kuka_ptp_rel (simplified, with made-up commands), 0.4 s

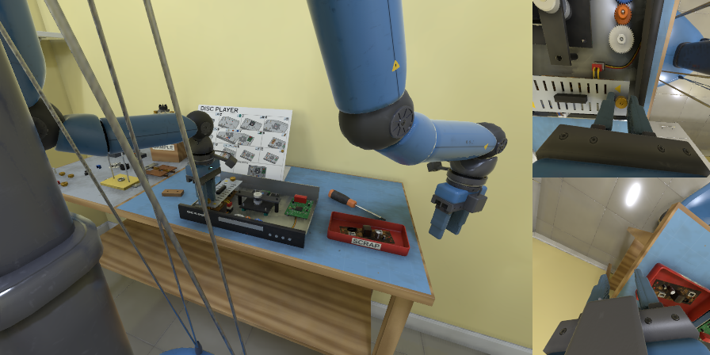R joints 45 19 65 0 -84 96, 405 -546 72, 0 0 -100, -62 78 0, 46. L joints -28 -10 98 0 -88 111, 335 82 63, 0 0 -100, -99 12 0, 26. Torso joints 836. Base. Camera -198 -301 436, 85 31 -43, 35 -94 1

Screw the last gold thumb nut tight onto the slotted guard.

L: PTP_REL {A1 -0.13, A2 0.14, A3 -0.08, A4 -0.04, A5 -0.28, A6 48.91}
